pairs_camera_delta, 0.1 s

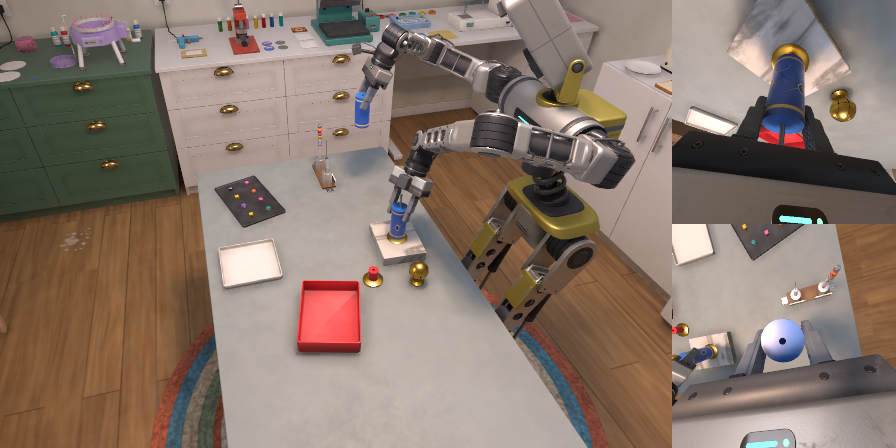R 78 -371 1512, -43 76 50, -23 -62 75, 44. L 175 -30 1392, -31 89 34, 70 46 -55, 44. Base. Camera 1787, 0 -77 -64

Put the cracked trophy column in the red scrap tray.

R: position x=+0 y=+0 z=+0 grip=-10 | L: position x=+0 y=-21 z=-18 rotation rx=+0.0 ry=+0.0 rz=+0.0 grip=-10 | base forward=+0 left=+0 turn_left=+0.0
